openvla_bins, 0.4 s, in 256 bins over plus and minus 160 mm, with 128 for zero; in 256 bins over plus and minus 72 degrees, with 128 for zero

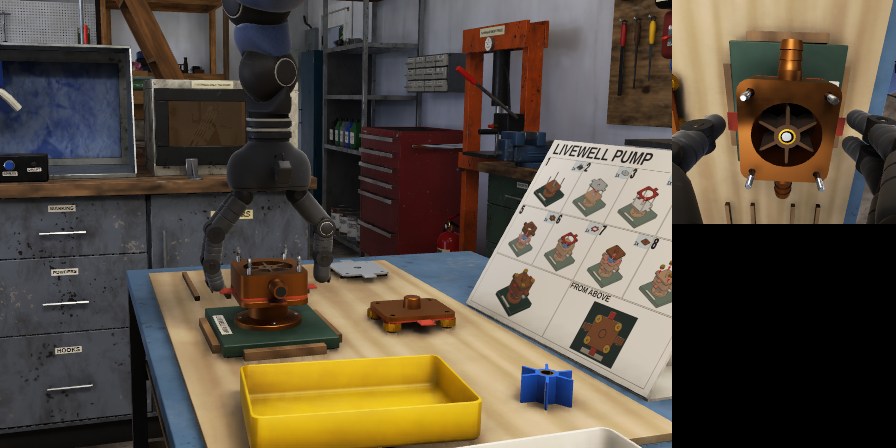R -89 64 1056, -1 99 16, -96 4 -26, 124, tips 0 -72 177, 15 74 178, -15 75 178. Base. Camera 331, 1 -99 -16

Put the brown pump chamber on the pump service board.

134 128 130 128 128 128 205 128 128 128 128 128 128 128 127 128 128 128 128
